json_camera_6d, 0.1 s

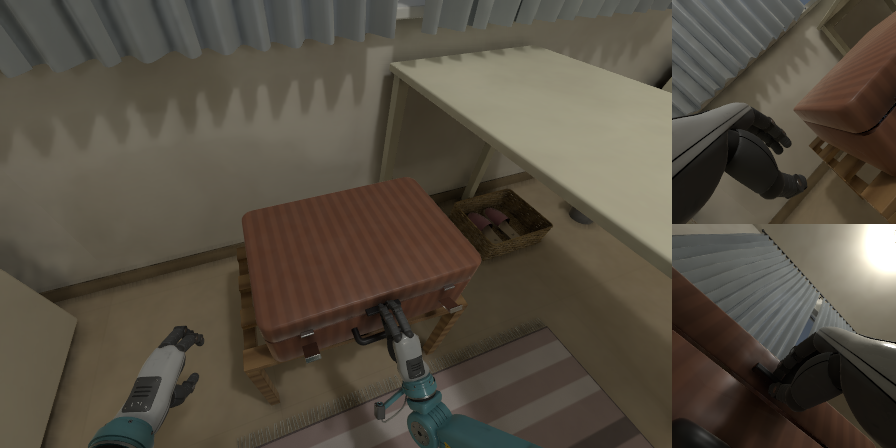R 103 186 602, -32 -63 71, -2 -74 -67, 3, tips 16 39 123, 21 56 124, 5 57 124. L -242 232 478, -3 23 97, 5 97 -23, 42, tips 15 -18 124, 21 -75 126, 4 -75 126. Base. Head -14 47. Camera 1089, 0 -68 -73
{"right": {"position": [0.103, 0.186, 0.602], "rotation": [-0.948, 0.227, -0.224, -0.019, -0.741, -0.672], "gripper": 0.003, "thumb": [0.016, 0.039, 0.123], "index": [0.021, 0.056, 0.124], "middle": [0.005, 0.057, 0.124]}, "left": {"position": [-0.242, 0.232, 0.478], "rotation": [0.999, -0.038, 0.036, 0.046, 0.972, -0.231], "gripper": 0.042, "thumb": [0.015, -0.018, 0.124], "index": [0.021, -0.075, 0.126], "middle": [0.004, -0.075, 0.126]}, "base": [0.000, 0.000, 0.000], "head": [-0.244, 0.819]}

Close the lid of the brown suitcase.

{"right": {"position": [0.105, 0.186, 0.607], "rotation": [-0.950, 0.219, -0.221, -0.010, -0.731, -0.682], "gripper": 0.000, "thumb": [0.018, 0.055, 0.116], "index": [0.020, 0.045, 0.120], "middle": [0.004, 0.054, 0.122]}, "left": {"position": [-0.242, 0.232, 0.478], "rotation": [0.999, -0.038, 0.035, 0.046, 0.972, -0.231], "gripper": 0.042, "thumb": [0.015, -0.019, 0.124], "index": [0.021, -0.075, 0.126], "middle": [0.004, -0.076, 0.126]}, "base": [0.000, 0.000, 0.000], "head": [-0.244, 0.820]}
